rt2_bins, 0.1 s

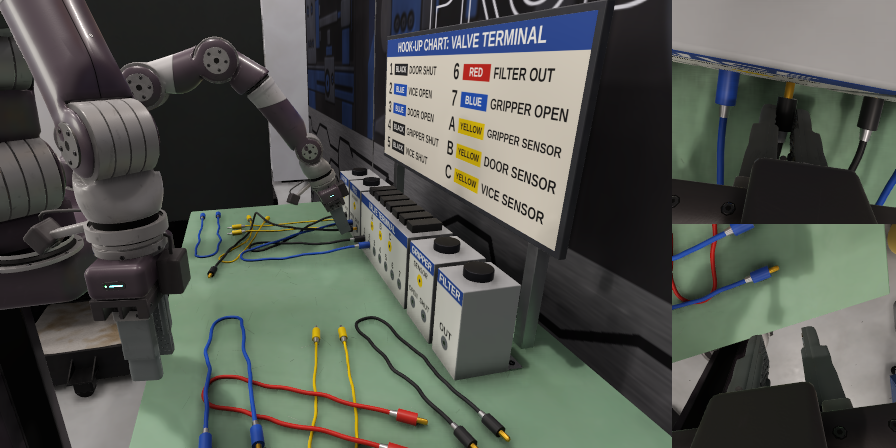R 250 -432 164, 0 0 -100, -18 -98 0, 30. L 616 167 49, 38 0 -93, -2 -100 -1, 15. Base. Camera 345 -841 448, 23 91 -35, 97 -25 -1

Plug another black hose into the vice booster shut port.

0 128 128 128 128 128 128 174 129 128 128 128 128 128 254 128 128 128
